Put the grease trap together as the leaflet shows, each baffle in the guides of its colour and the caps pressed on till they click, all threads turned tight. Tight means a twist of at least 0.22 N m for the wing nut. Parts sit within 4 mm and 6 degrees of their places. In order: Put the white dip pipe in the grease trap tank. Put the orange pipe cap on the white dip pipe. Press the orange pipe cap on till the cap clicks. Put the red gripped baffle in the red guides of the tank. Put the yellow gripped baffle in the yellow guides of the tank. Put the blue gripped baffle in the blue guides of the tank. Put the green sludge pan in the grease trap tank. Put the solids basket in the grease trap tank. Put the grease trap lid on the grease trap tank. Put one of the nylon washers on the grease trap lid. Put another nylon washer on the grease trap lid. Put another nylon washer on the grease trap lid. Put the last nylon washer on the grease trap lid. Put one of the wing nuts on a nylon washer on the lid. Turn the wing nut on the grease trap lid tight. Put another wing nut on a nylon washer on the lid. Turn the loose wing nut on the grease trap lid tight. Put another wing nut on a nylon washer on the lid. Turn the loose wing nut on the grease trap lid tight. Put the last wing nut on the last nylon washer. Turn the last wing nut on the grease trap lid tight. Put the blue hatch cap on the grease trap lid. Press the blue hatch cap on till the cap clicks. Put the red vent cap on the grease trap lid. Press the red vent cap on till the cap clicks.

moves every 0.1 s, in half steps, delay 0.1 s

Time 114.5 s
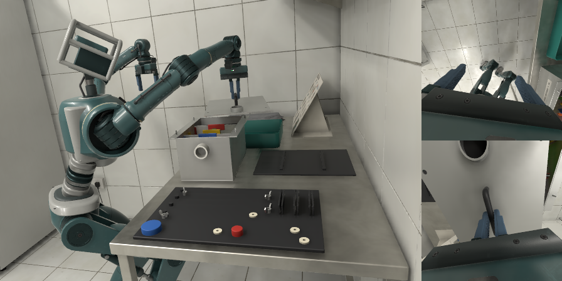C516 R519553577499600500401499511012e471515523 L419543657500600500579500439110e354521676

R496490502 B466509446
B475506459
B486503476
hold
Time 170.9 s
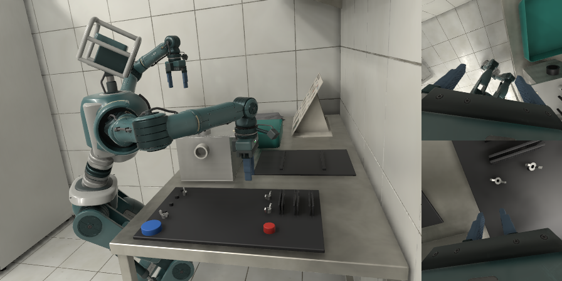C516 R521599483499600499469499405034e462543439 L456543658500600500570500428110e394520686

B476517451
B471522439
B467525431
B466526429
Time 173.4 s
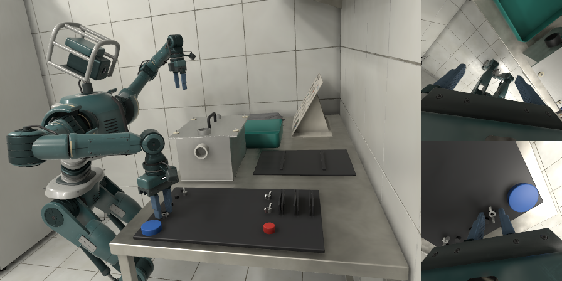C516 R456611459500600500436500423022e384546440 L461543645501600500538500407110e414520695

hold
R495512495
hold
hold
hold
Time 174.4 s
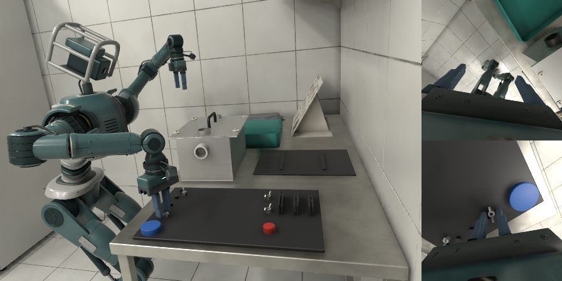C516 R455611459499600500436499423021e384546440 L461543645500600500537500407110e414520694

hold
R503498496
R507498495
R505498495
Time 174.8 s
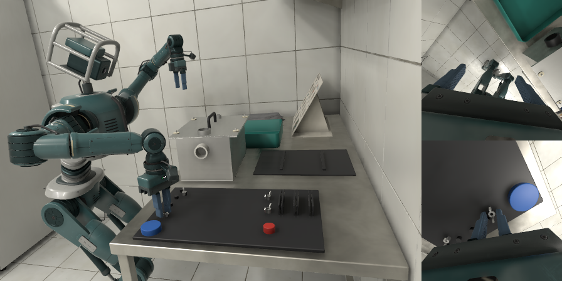C516 R456610459499600499436499423021e384546440 L461543645501600500537500407110e414520694

hold
hold
R500500500
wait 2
R500508500500498500500
R500514500500496500479
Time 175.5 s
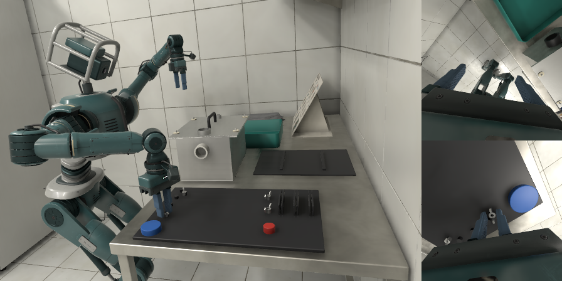C516 R457610458499600499436499423021e385545440 L461543645501600500537500407110e414520694

R500512500
R500506500
hold
hold
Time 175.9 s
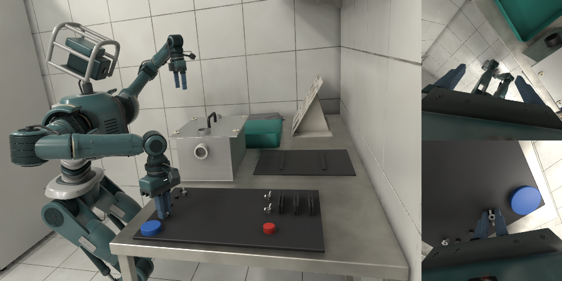C516 R456612458499600499437499422014e385546440 L461543645501600500537500407110e414520694

hold
R500476498500492500500
R500446498500482500500
R500410500500470500500
R500388502500462500500
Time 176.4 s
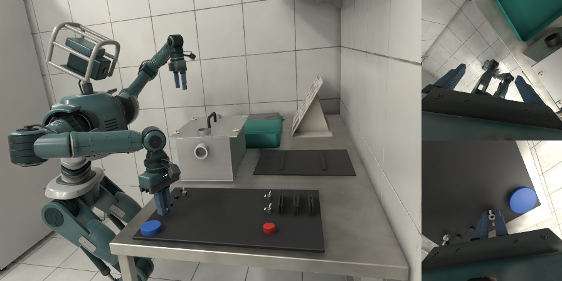C516 R457607458499600499442499419014e384545440 L461543645500600500537500407110e414520694

R501376508500458500500
R502376516500458500500
R505382538500458502500
R507396560500458502500
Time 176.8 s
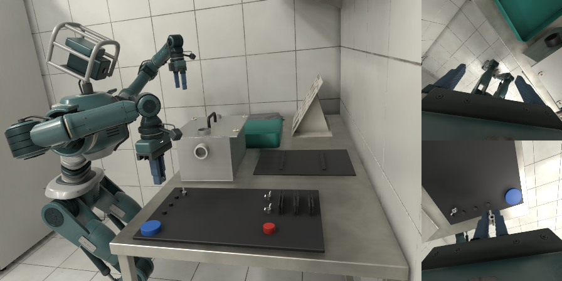C516 R457583460500600500468500405014e385540441 L461543645501600500537500407110e414520694

R512418583500458500500
R514440603500458500500e546448529
R516464617500458500500e552450534
R517482623500460500500e557458537
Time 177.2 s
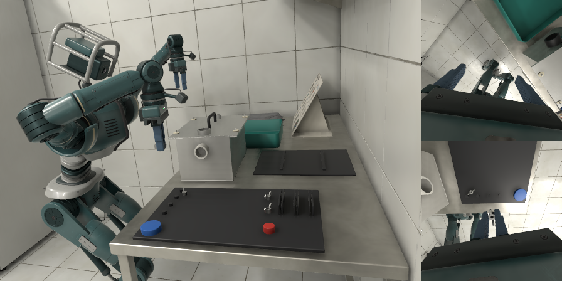C516 R460563479499600500501500400014e397528448 L461543645501600500537500407110e414520694

R515494627502458500500e562464543
R515500627502458500500
R517502625502458500500
R517502625500458500500
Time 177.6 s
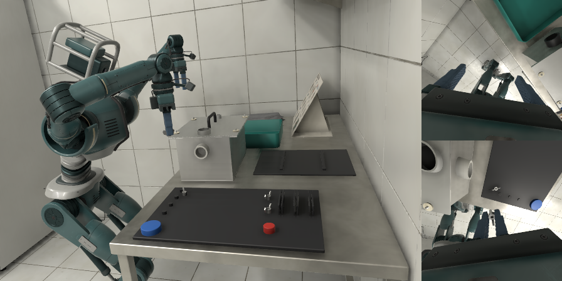C516 R463562502500600500527500404014e407522455 L461543645501600500537500407110e414520694

R517500625500458500500
R515500625502460500500e564474577
R517500627502458500500
R517500625502458500500
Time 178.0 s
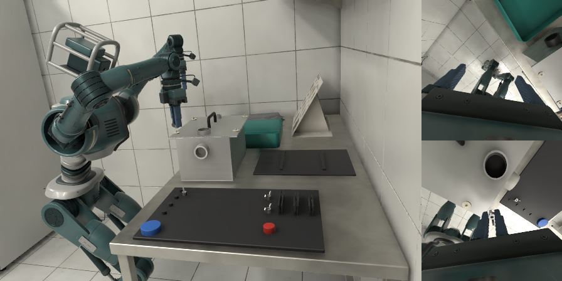C516 R467562532499600500558500418014e424516474 L461543645501600500537500407110e414520694

R517500625502458500500
R517500623500460500500
R515500625500458500500
R515502625502458500500e536500613
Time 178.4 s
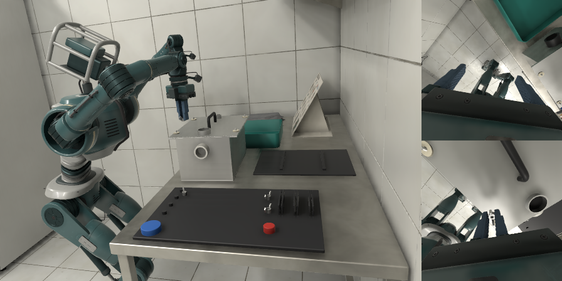C516 R470562554499600500577501437014e434515489 L461543645501600500537500407110e414520694

R517502625502458498500
R517504621502460498500
R514508599500466498500
R511510571500476498500
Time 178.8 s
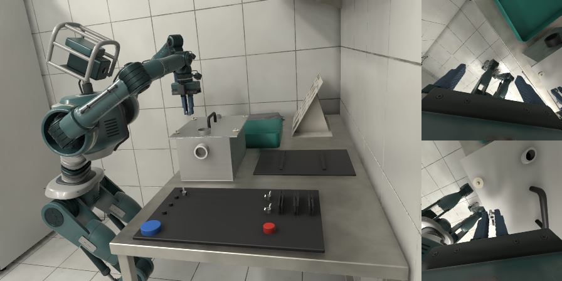C516 R473562581499600500593501463014e440516514 L461543645501600500537500407110e414520694

R507510539502486500500
R504508520502492500500
hold
R500502502
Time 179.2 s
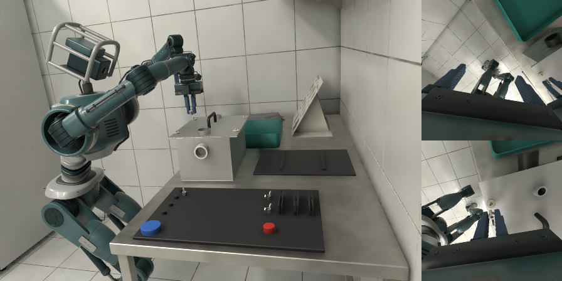C516 R475564591499600501597501475014e441519524 L461543645501600500537500407110e414520694

hold
hold
hold
R504504514
R507508525
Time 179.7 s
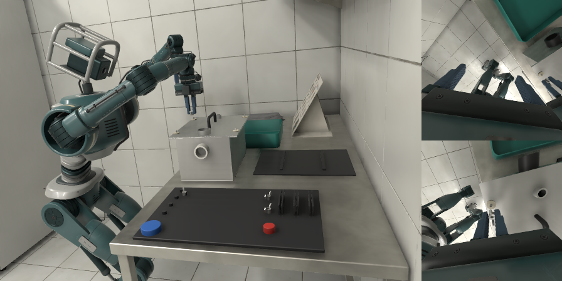C516 R475565591500600501597501475014e441519524 L461543645501600500537500407110e414520694

R507510521
R503510508
R500508500
R500506500
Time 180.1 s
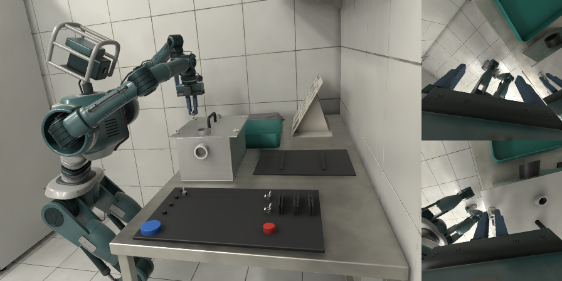C516 R476567595500600500597501475014e441521528 L461543645501600500537500407110e414520695

R500506500
R500506500
R500506500
R500506500
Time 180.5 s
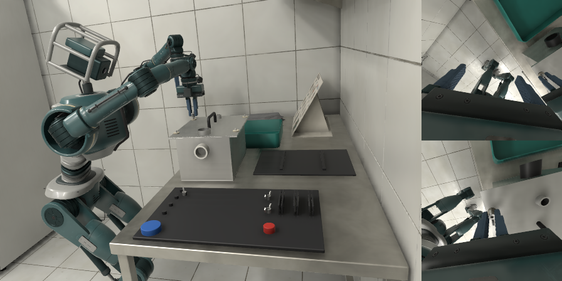C516 R476568595500600500597501475014e441521528 L461543645501600500537500407110e414520694

R500508500
R500508500
hold
R500504500500508500500
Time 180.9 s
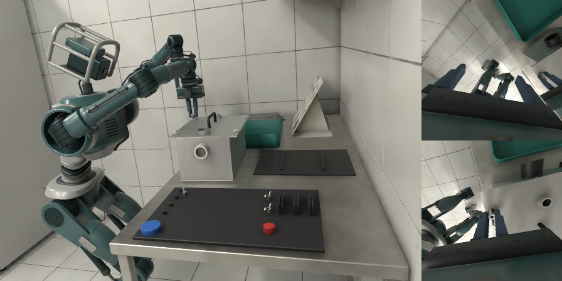C516 R476569595500600500597501475014e442522528 L461543645501600500537500407110e414520694

R502504500500548500500
R502504500500592500500
R502502500500616500500
R502502498500614500500
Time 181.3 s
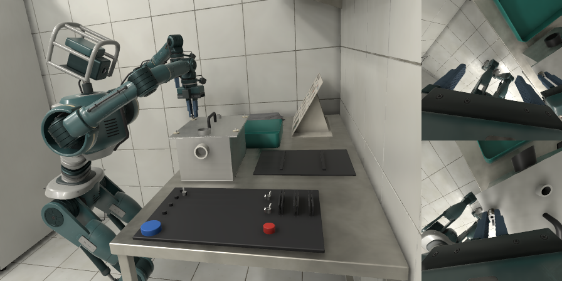C516 R476569595500600500584501446014e441520528 L461543645501600500537500407110e414520694

R502502500500574500500
R500502500500530500500
hold
hold
